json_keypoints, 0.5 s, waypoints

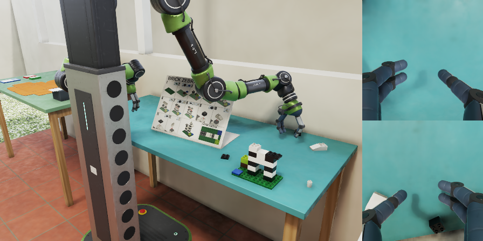R 522 -517 57, 0 0 -100, 16 99 0, 50, tips 0 -34 145, 12 33 146, -12 33 146. L 231 269 87, 0 0 -100, -6 100 0, 50, tips 0 34 145, 12 -33 146, -12 -33 146. Base. Camera -692 -1000 581, 68 65 -35, 68 -73 -2
{"right": {"points": [521.9, -516.7, 176.7, 516.7, -551.2, 56.7, 527.7, -481.9, 56.8], "thumb": [0.0, -34.3, 145.3], "index": [11.5, 32.9, 146.2], "middle": [-11.5, 33.0, 146.3]}, "left": {"points": [230.6, 268.5, 207.3, 228.7, 303.5, 87.4, 232.8, 234.0, 87.2], "thumb": [0.0, 33.9, 145.3], "index": [11.5, -32.7, 146.4], "middle": [-11.5, -32.7, 146.4]}, "base": [0.0, 0.0, 0.000]}

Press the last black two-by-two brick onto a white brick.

{"right": {"points": [523.6, -517.3, 164.5, 518.3, -551.9, 44.4, 529.5, -482.3, 44.6], "thumb": [0.0, -34.6, 145.3], "index": [11.5, 32.6, 146.2], "middle": [-11.5, 33.1, 146.3]}, "left": {"points": [230.4, 269.0, 192.1, 228.6, 304.0, 72.2, 232.7, 234.5, 72.1], "thumb": [0.0, 34.2, 145.4], "index": [11.5, -32.6, 146.5], "middle": [-11.5, -32.6, 146.5]}}
